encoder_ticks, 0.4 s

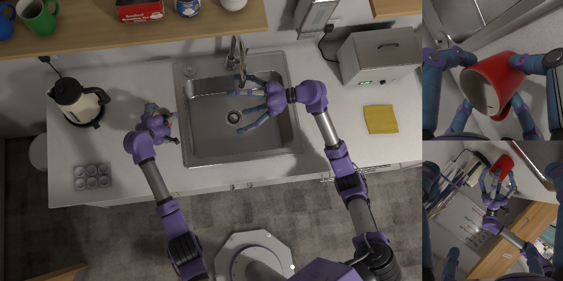R joints 31 31 89 -120 90 13, 724 -256 1144, 49 80 -34, -85 52 0, 195, tips 0 -110 179, 109 0 179, 0 109 179, -109 0 179. L joints 66 -9 30 47 -81 17, 884 13 988, 37 -49 -79, -89 5 -45, 79, tips 0 48 178, 48 3 177, -1 -51 178, -51 2 178. Camera 420 97 2381, 19 -14 -97, -56 -83 1
2405,2397,3056,683,3078,2198,195,0,-110,179,109,0,179,0,109,179,-109,0,179,2794,1946,2384,2587,1121,2240,79,0,48,178,48,3,177,-1,-51,178,-51,2,178

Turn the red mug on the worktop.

2405,2397,3056,683,3078,2198,195,0,-110,179,109,0,179,0,109,179,-109,0,179,2788,1946,2375,2581,1140,2227,64,0,20,166,10,1,160,4,-14,162,-8,8,157
